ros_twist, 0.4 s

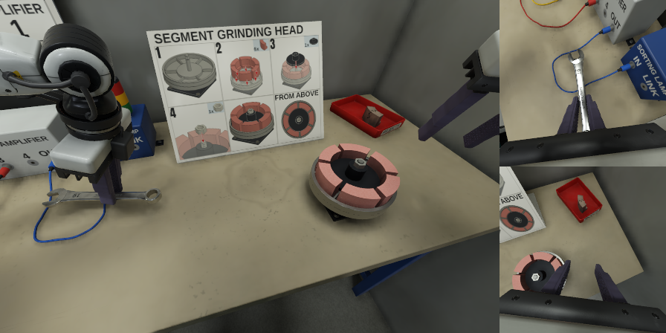R 416 -368 1011, 34 -12 -93, -33 -94 0, 60. L 414 256 899, 2 32 -95, 100 -5 0, 19. Base. Head -3 46. Camera 151 -5 1227, 70 -4 -72, -6 -100 0

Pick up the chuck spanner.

right_twist: {linear: {x: 0.000, y: 0.000, z: 0.000}, angular: {x: 0.00, y: 0.00, z: 0.00}}
right_gripper: {position: 0.060}
left_twist: {linear: {x: -0.052, y: -0.181, z: 0.045}, angular: {x: 0.00, y: 0.01, z: -1.11}}
left_gripper: {position: 0.000}
cmd_vel: {linear: {x: 0.000, y: 0.000}, angular: {z: 0.000}}
head: {pan: 0.00, tilt: 0.00}
